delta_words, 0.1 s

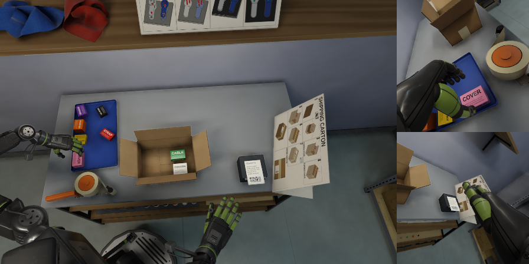R 68 939 104, 15 95 26, 46 -30 83, 30, tips 55 104 74, 27 144 97, 4 154 102, -18 145 97, -40 122 85. L -584 1137 436, 2 99 -12, -99 0 -16, 64, tips 15 -7 125, 21 -86 126, 4 -87 126, -13 -86 122, -27 -88 109. Base. Camera 1237, 1 90 44, 100 -1 0

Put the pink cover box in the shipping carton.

R right 0 tipaway 0 open 1t500500500i500499500m500500500r501500500l500500499 L down 11 tipaway 0 close 3t500498500i500502500m500502500r500501500l500500500 B500500500
